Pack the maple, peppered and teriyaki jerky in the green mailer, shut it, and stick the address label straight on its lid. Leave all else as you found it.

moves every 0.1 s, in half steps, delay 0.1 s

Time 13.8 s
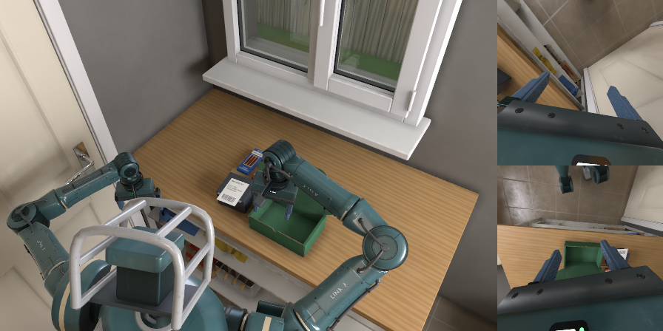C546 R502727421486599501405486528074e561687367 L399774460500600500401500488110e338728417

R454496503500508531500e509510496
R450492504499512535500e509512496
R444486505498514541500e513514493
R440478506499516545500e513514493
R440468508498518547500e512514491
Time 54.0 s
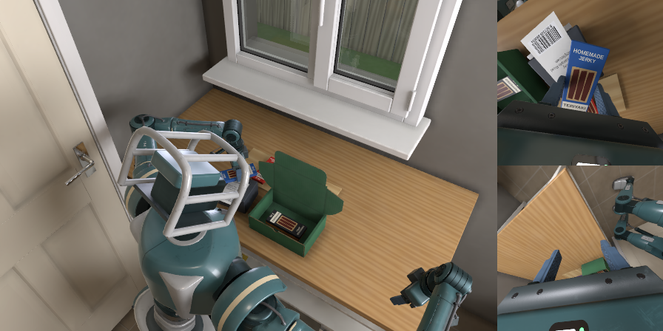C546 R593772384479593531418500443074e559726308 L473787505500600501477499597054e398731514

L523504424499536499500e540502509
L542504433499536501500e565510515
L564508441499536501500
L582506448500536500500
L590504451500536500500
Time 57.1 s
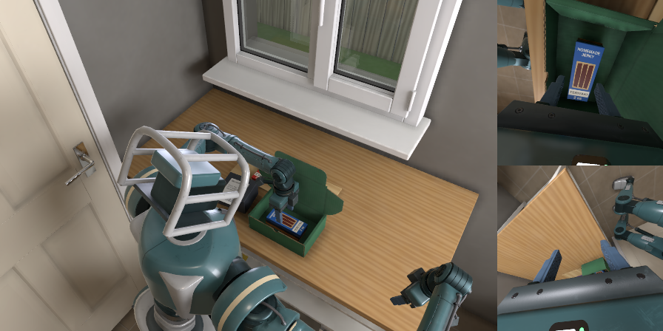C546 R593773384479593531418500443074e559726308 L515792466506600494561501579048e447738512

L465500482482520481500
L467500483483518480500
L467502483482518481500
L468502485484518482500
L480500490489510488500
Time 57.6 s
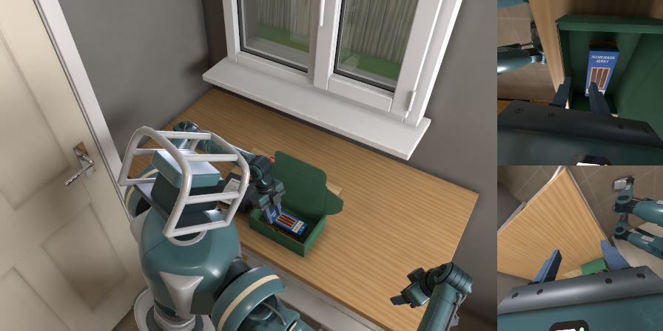C546 R593772384479593531418500443074e559726308 L505792462522594475574500567034e428741515

hold
hold
hold
hold
R500492500e500490500 L500492500e503490500
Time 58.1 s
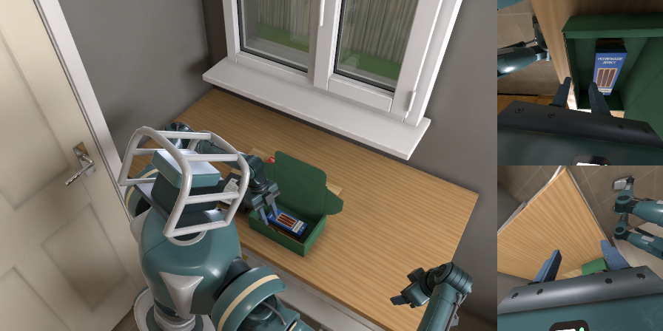C546 R593772384479593531418500443074e559726308 L503792461525593471576500565034e426742515

R500478500e500476500 L500478500e503476500
R500464500e500468500 L500464500e501466499
R500454500e500460500 L500454500e501458499
R500450500e500454500 L500450500e503452500
R500456500e500458500 L500456500e500458500
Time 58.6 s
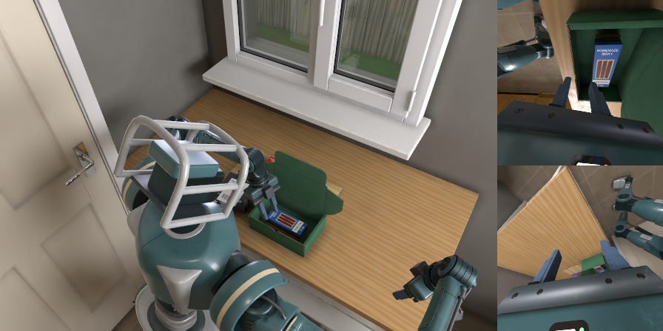C546 R593762384479593531418500443074e559716308 L503781461525593472576500565034e426732516

R500458500e500460500 L500458500e500460500
R500462500e500460500 L500460500e500462500
R500464500e500462500 L500464500e500464500
R500464500e500464500 L500466500e500464500
R500466500e500466500 L500466500e500464500
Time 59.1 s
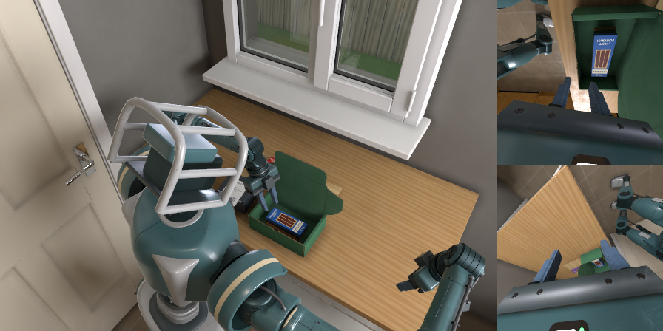C546 R593751384479593531418500443074e559705308 L503771461525593471576500565034e426721516

R500466500e500466500 L500464500e500464500
R500468500e500464500 L500468500e500466500
R500478500e499468499 L500480500e500472497
Re500484497 L500492500
hold
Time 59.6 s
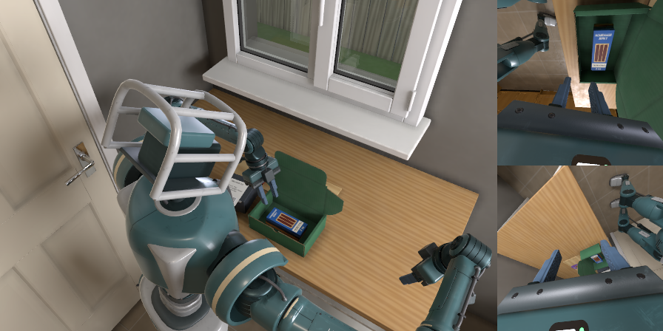C546 R593744384479593531418500443074e559697308 L503764461525593471576500565034e426713515

R500500500
hold
hold
B499500502
B494502513
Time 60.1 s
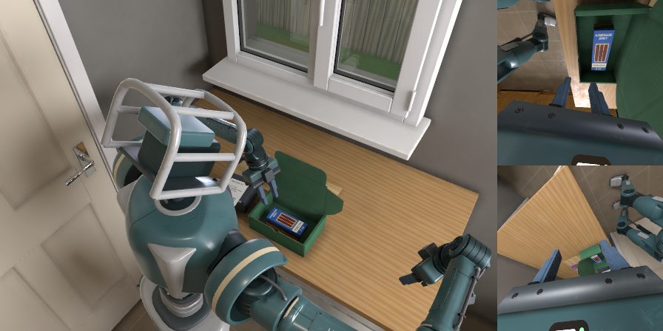C546 R593745384479593531418500443074e559698308 L503764461525593471576500565034e425713515

B487504530
B480505547
B475506557
B473506560
B475506555
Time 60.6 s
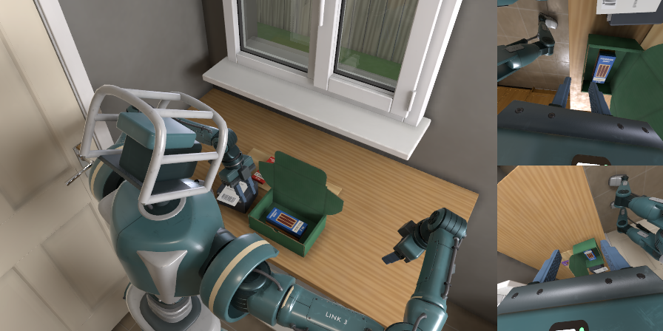C546 R581744404474593526429500429074e561698323 L479764464529593476563500577034e393713504

B480505545
B488503529
B496501511
hold
hold
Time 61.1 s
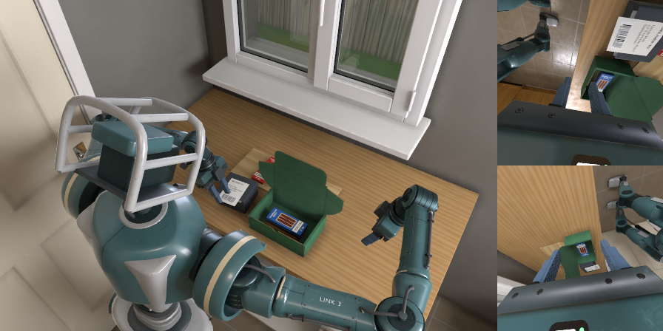C546 R574744414471593524436500423074e561697332 L466764464532593479556500583034e377713496

hold
hold
hold
R499502506500500500460 L503500505
R489510538500498500500 L523496533
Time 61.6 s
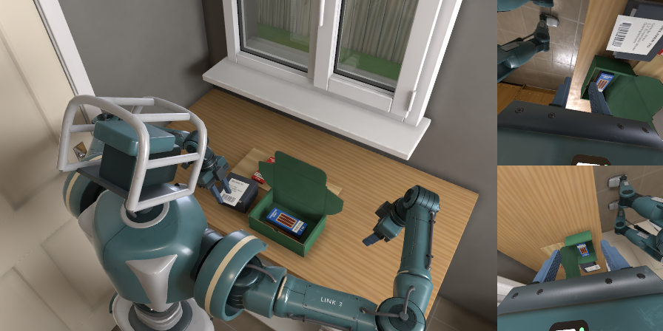C546 R574745414471593524436500423070e561698332 L467764464531593479556500583034e377713496

R478518573500496500500 L546490561
R476524589500494500500 L556488573
R474524590 L554488574
R472522586500496500500 L553488573
R472522586500496500500 L554488574500500500500
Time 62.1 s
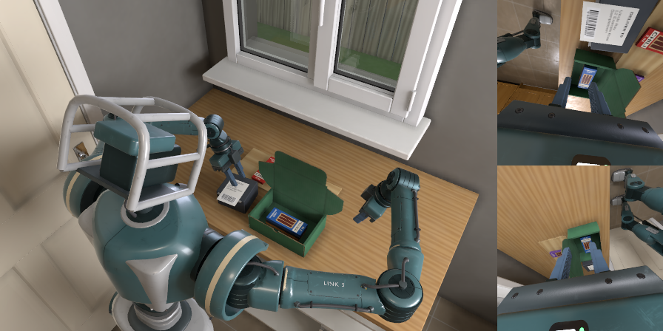C546 R567750437470593522440500420034e564700352 L481761483531593479556500583034e389713498

R473524588500496500500e498506582 L554490574
R475524587500494500500e492504585 L555490572
R475522587502494499500e487508588 L554488574503500501500
R478520580502496499500e483508582 L550490568
R486512549e488504548 L531492542
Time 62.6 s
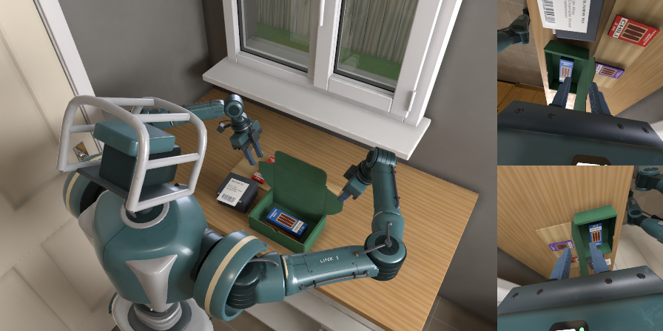C546 R560757461469593521444500417034e562702376 L496757503531593479557500582034e407710497

R495504515 L509500514500500500500
hold
hold
hold
hold
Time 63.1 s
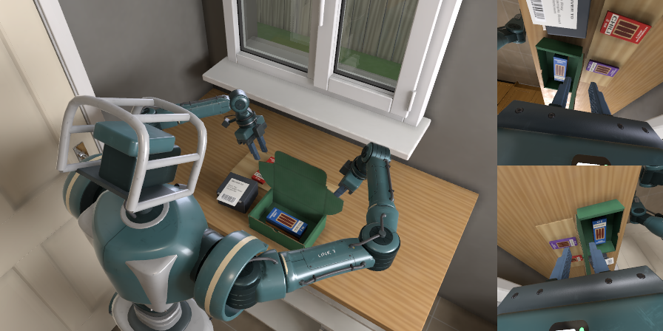C546 R559757463469593521444500417034e561703378 L498757505531593479557500582034e408710497

L500500500
R502500499
hold
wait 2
R492528503 L516526488
R485556507 L528550477
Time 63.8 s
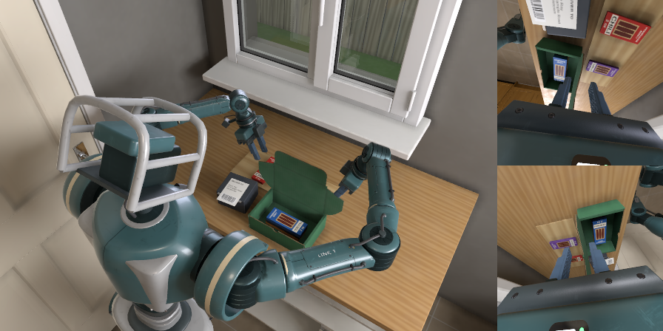C546 R559758463469593522443500418034e561704378 L498758505531593479557500582034e410711496

R483558511 L525556479e521518492
R485544510 L516544488
R490524504 L507524493
R498506501
hold
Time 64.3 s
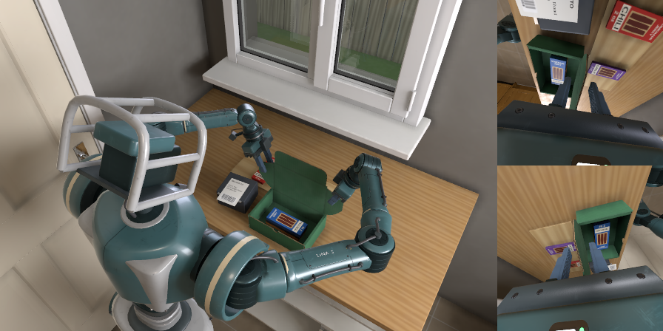C546 R556770465469593521444500417034e560708380 L503769501531593479557500582034e413715495

R498500501500500500466 L498500501500500500466
hold
L500500500
hold
hold
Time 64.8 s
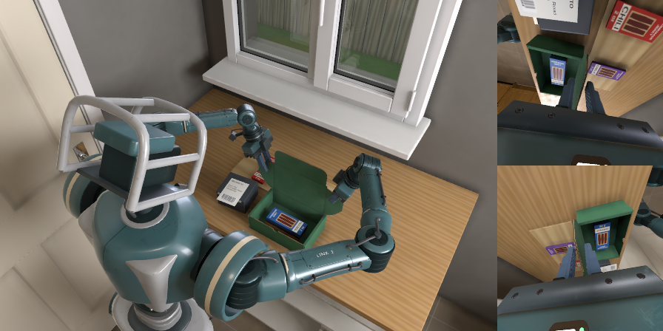C546 R556770465469593521444500417010e560708380 L503769501531593479557500582012e413715495

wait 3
R500502500 L500502500
hold
hold
R498502497500516500500 L498502497500484500500
R496502493498532501500 L497500492500468500500
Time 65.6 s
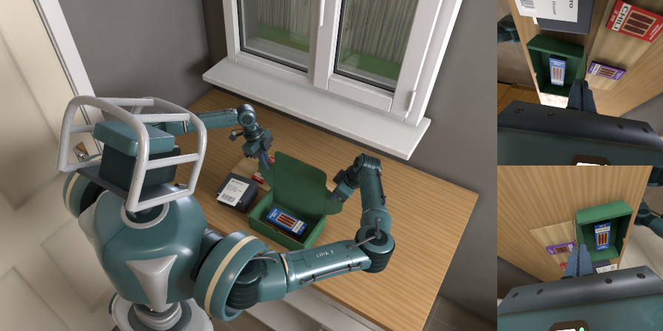C546 R556770465470593522442500418002e560708379 L503769501531593479555500583002e412715495

R493502493499536503500 L497500492500462500500
R493502493499536503500 L497500492500462500500
R491502494498538501500 L499500491500464500500
R492502495498538501500e505488482 L499500491500464500500
R492502495498536501500 L499500491500462500500
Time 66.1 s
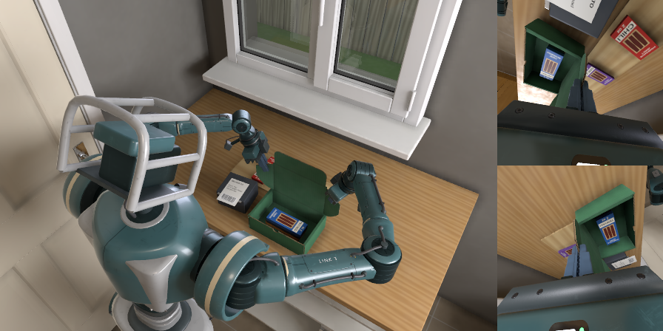C546 R554770463479593532417501444002e562707371 L502769498537593491523500597002e407715496

R492502495498536501500 L502500492500462500500
R491502496498538501500 L502500492500462500500
R491502496498538501500 L502500492500462500500
R492502498498536504500 L504500491500464500500
R492502498498536504500 L504498491500464500500e512494500
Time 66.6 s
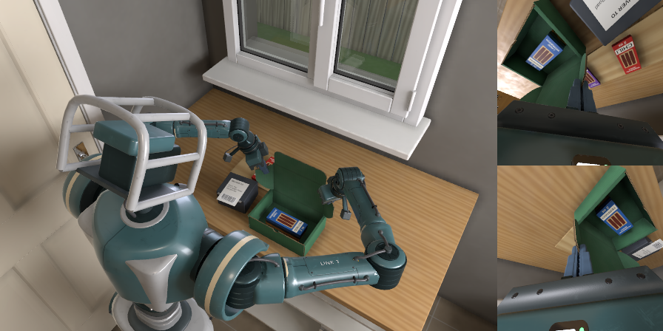C546 R552770462492592537403501476002e563706368 L502769496538593505487500599002e406716496

R490502499497538502500 L505498490500464500500e516494499
R490502499497538502500 L506500491500462500500e515498498
R490502499497536502500 L506500491500464500500
R488502500498536504500 L506498491500464500500
R488502500498538504500 L508498490500464500500
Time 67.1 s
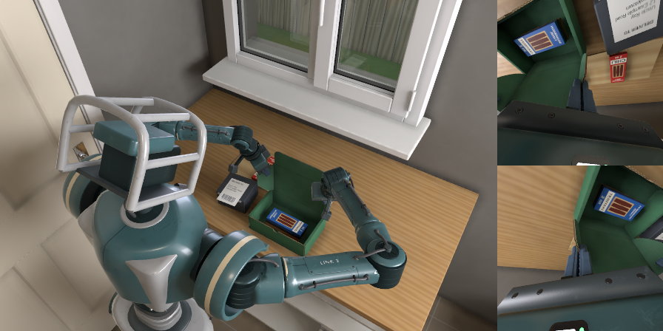C546 R550770462505592538401501512002e563705369 L502769494533593517453500588002e410715495

R488502500499538503500e497494518 L508498490500464500500
R488504500501536502500 L507500489502464499500
R486504500503534501500 L506502487505464497500
R483506496506534498500 L504502483507466493500
R483508492511532495500 L502504480512470490500
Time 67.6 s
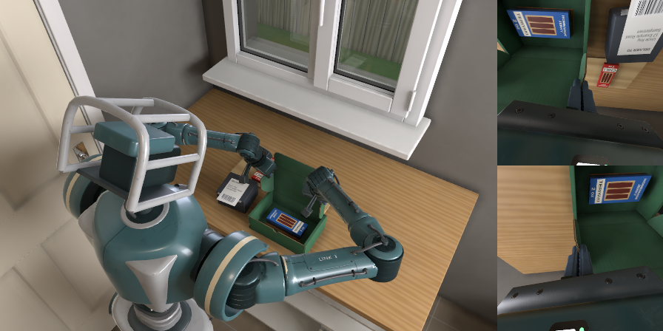C546 R547770462520591537411501546002e562706373 L503769491527591530425500566002e416718493

R480512487519526493500 L498508478519476485500
R479516482522520491500 L496510474523480481500e506516491
R480518480525512487500 L492514472526488481500e502518492
R481522477526506486500 L489518471529494479500e501524490
R481524477528502485500 L487520473532498480500
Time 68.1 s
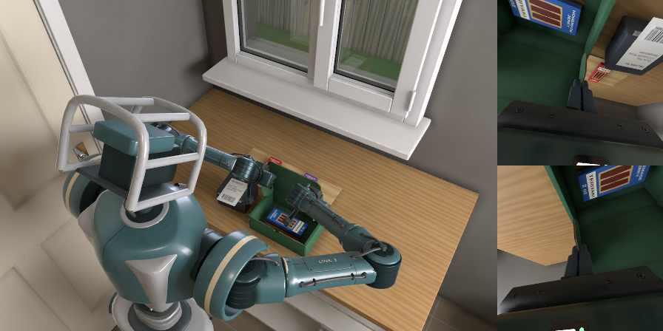C546 R543772457539577551422498563002e562713369 L501772486533578553413503550002e416723491

R481526477527500483500 L488520474532500480500
R482528478527500483500 L489524476530502481500
R483530480527500483500 L489526479532502480500
R485532484526498481500 L489526479532502480500
R486532485526498481500e483544496 L492528479530502481500e516534476
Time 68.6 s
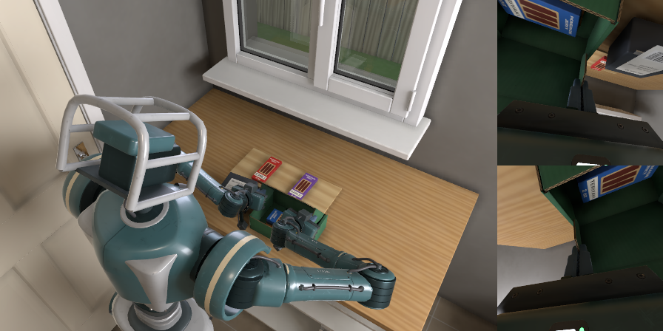C546 R538779452552550569422494563002e559726363 L497779480546551573414506550002e416733486

R488534484526500481500e481544503 L493530481532502480500e519534474
R488534489524500482500e479544504 L494530483530502481500e517536470
R491522494514498489500 L497518488519502488500
hold
hold
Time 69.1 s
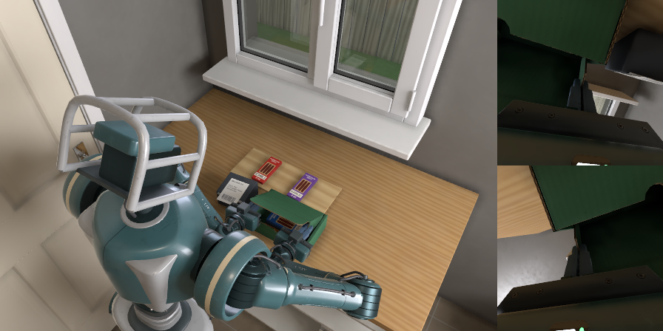C546 R536785448558524578421492561002e554735363 L495785477551526582415507551002e419739481

hold
R497502502496498500514
hold
hold
hold
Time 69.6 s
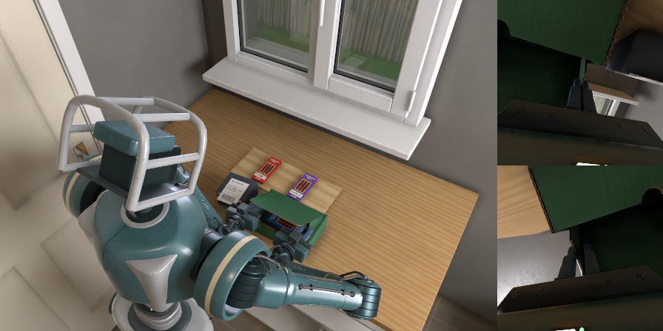C546 R535785448557526578421493560016e555735364 L495785476552526582415507552002e419739481

R494496487
R479488466
R482480457494492499500
R506476465486482497500
R527474476482476495500e532428446
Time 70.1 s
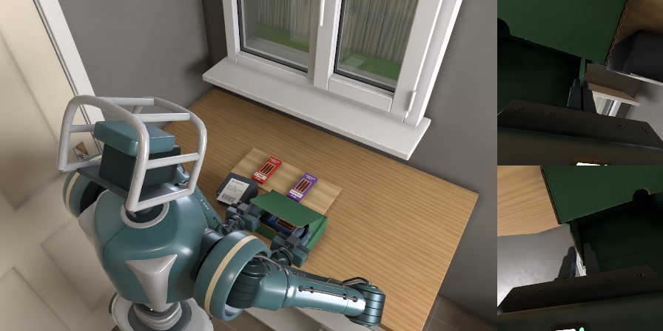C546 R534781441552530580417497555016e557730356 L495785476553526581415507553002e419739481

R536472482480472494500
R537474491478472495484
R533476500478472495500
R527478513478470495500
R523480526478470495500
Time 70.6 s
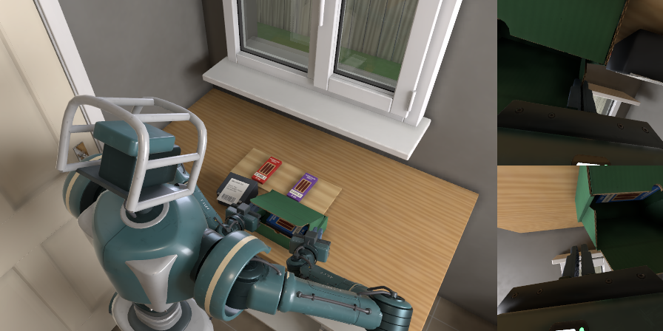C546 R543774440531545584405510530000e562711341 L495785476552526581415507553002e419739481

R519484538478472495500
R516486547478472495500
R510490550479470497500
R508496550478470495500
R502502548478472495500e507454567 Le500500500
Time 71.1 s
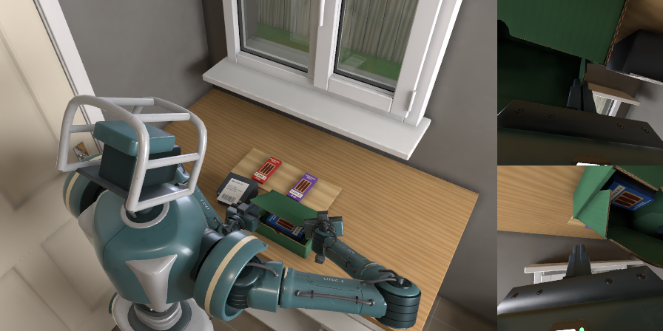C546 R547772452511561578402518499000e564699349 L495785476552526581415507553002e419739481

R495510548478472495500e502454574
R488518545478472495500e495454586
R484524546478472495500e484448602
R484524538481476496500e479450594
R489516528486482497500e478458573
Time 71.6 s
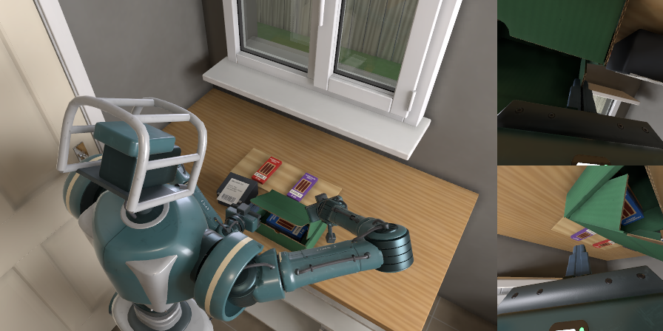C546 R544776465495576565407519470000e562686373 L495785476552526581415507552002e420739481

R492514517489488498500e479468556
R492514514492490498500e477476553
R492514517492490498500e480486543
R494512520491490496500e485498536
R491514520491488496500e491512527
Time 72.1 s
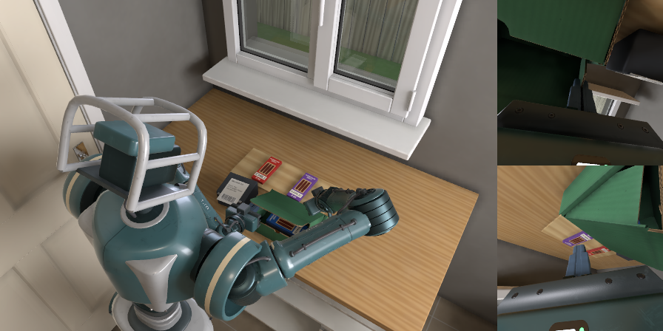C546 R542780470490581557411518458000e556681387 L495785476552526581415507552002e420739481

R488516522489484498500e501536513
R488516522489484498500e506548506
R487518525487482499500e502554511
R485526533483478496500e490558530
R481532541480472494500e477558550
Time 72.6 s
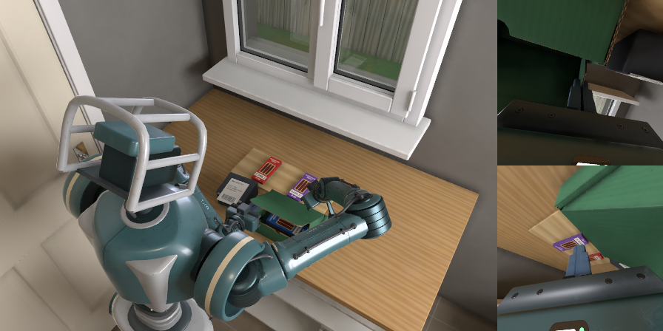C546 R539785477483588544420514442000e556694392 L495785476552526581415507552002e420740481

R478532544478470495500e461552565
R479532542478472495500e451550569
R481534541480472494500e439548572
R482544531482474495500
R480554517487480494500
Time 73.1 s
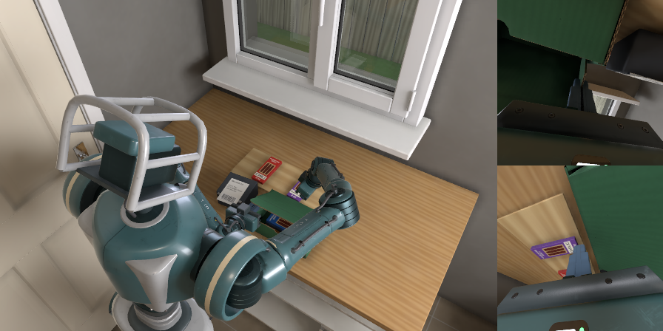C546 R532795488478596519440502420000e541708410 L495785476552526581415507552002e420739481

R484558505491490496500
R488550503
R491536501
R496516500502500499500
hold
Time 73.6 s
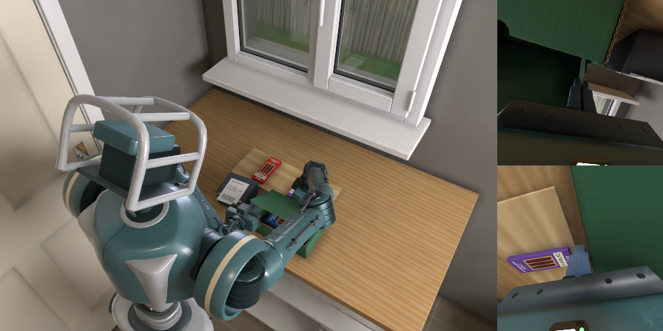C546 R529806488478597514444500417000e533718415 L495785476552526581415507552002e420739481

R503500501
hold
hold
L500500500500500500514
hold
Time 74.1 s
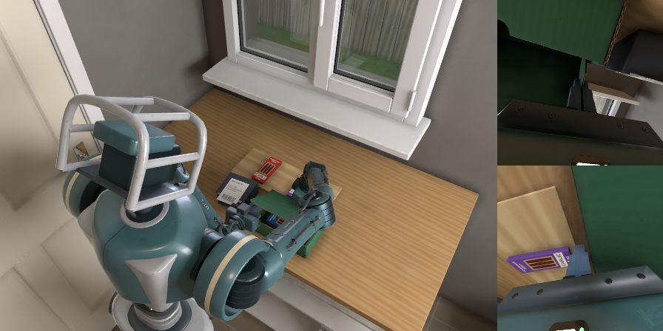C546 R529807488479597515443500418000e533718415 L495785476552526581415507552006e420739481

hold
hold
L494496490
L480488465
L477480448496500505529
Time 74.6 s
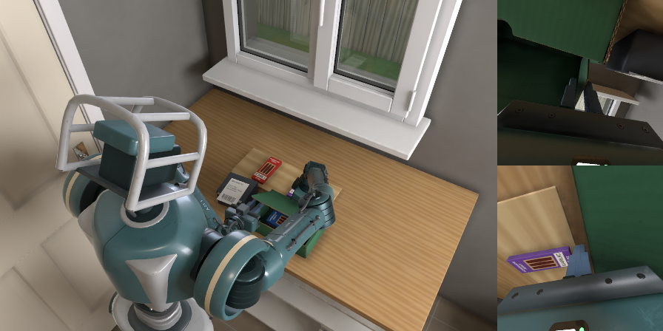C546 R529806488478597514443500418000e533718415 L493784473552526581415507552016e419740481

L488472444487502513500
L501464442478504518500e521490499
L507460444475504521500e528486499
L510460444476504522500
L512460445474504523500
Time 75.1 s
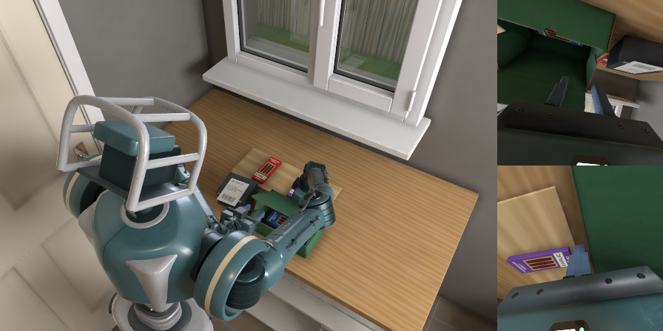C546 R529806488478597514443500418000e533718415 L492774457548550572416502555045e425739479

L519458452473504522500
L528456461473504522500
L540456470472502520500
L549454476472500520500e549476481
L541462483479500516500e545466488
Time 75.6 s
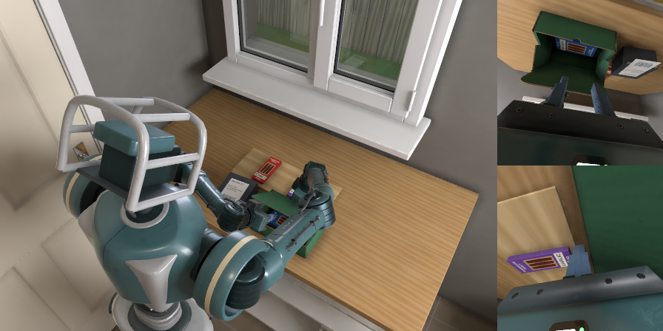C546 R529806488479597514443500418000e533718415 L501761446537575554418500557045e436736474

L521480492488500507500e523478495
hold
hold
hold
L506508510
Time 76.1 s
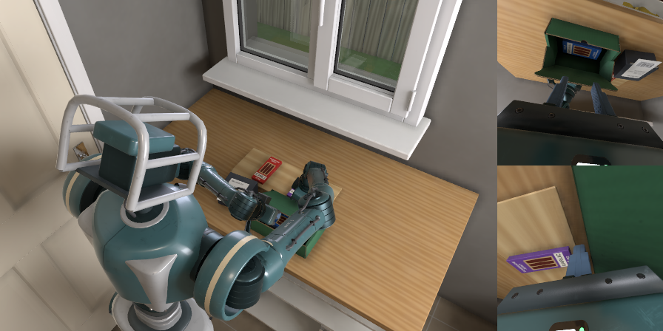C546 R529806488478597514443500417000e533718415 L504759445535579550418500557045e438733474

L515514519
L517516523500498500500
L516516521
L506518510503500498500
L500522504505498497500
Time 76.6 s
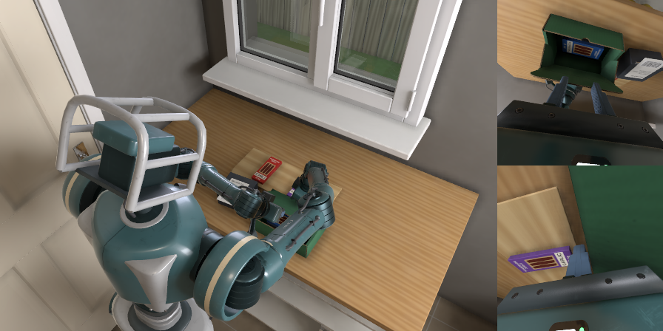C546 R530806488479597514444500417000e533718415 L507762448535578551418500557044e437733474

L498526501505498497500
L498526501505498497500
L497528502505500497500
L497532502505500497500
L499534506508498497500
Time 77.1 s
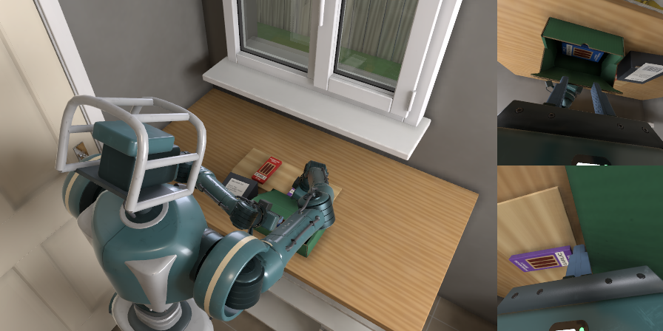C546 R530806489479597515443501418000e533718415 L505767446538575555418501557044e436736473

L503536508508498497500
L504538510507500496500e496506500
L503538512508500495500
L504536514510500496500
L505536516510500496500
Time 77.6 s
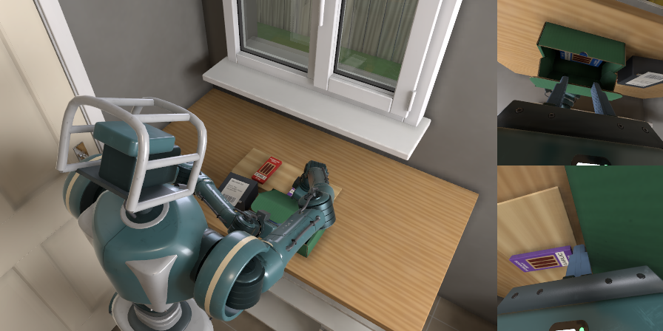C546 R530806489479597515443500418000e533718415 L506776446541569560417500556044e436739472

L508534516510500494500
L509532518510498494500
L510528520510498494500
L511526521512500493500
L512524523510500494500
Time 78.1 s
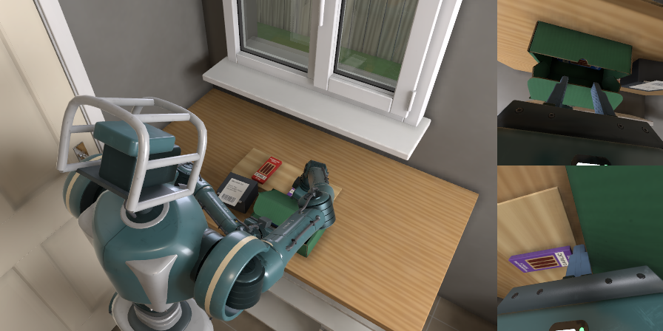C546 R530806489479597514443500418000e533718415 L508784450545561566417500556045e435742470

L512522523510498494500
L512518523510498494500e503498498
L512514523508500495500
L509508518
hold
